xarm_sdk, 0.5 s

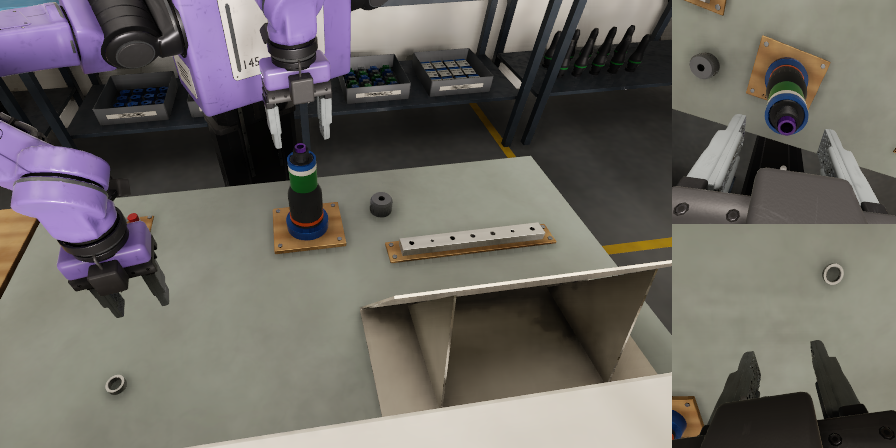R 425 -386 127, 0 1 -100, -25 -97 -1, 50. L 329 -68 228, 0 0 -100, -25 -97 0, 70. Base. Camera 838 -314 601, -59 36 -72, 53 85 -2
right.set_servo_cartesian([425.3, -385.9, 127.0, -179.6, 0.2, -14.6])
right.set_gripper_position(449)
left.set_servo_cartesian([328.6, -68.4, 227.6, -179.9, 0.2, -14.6])
left.set_gripper_position(633)
base.move(0.0, 0.0, 0.0)

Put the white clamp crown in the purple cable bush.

right.set_servo_cartesian([453.6, -473.7, 55.2, -180.1, -0.1, -14.8])
left.set_servo_cartesian([366.5, 20.5, 226.2, -179.9, 0.3, -14.6])
base.move(0.1, 0.0, 0.0)
